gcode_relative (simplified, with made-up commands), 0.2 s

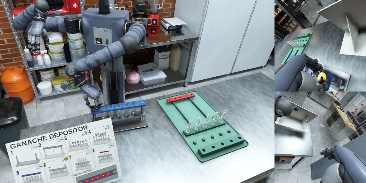R 379 -271 402, 0 0 -100, 100 0 0, 96, tips 15 -12 123, 21 106 124, 4 106 125, -13 107 122, -28 104 102. L 575 76 175, -1 0 -100, -20 -98 0, 21, tips 16 -28 124, 24 -65 126, 5 -63 125, -10 -43 56, -22 -41 51. Base. Camera 1350 443 914, -79 -13 -60, -18 98 2

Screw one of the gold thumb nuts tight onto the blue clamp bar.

T2 G91 G1 X0.4 Y0.5 Z-1.1 A0.0 B0.1 C-7.3 S6.5
T2 M100 (thumb) -1.1 3.8 1.1
T2 M100 (middle) -0.8 -2.9 2.2
